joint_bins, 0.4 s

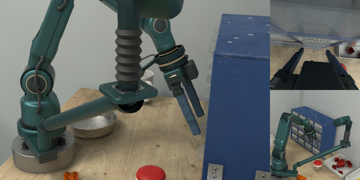R joints 25 15 111 -17 31 33, 290 -214 1023, 31 -30 -90, -71 -71 0, 80. Camera -241 -811 1418, 48 79 -38, 86 -52 2

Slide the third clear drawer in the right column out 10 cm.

128 129 127 128 128 128 255
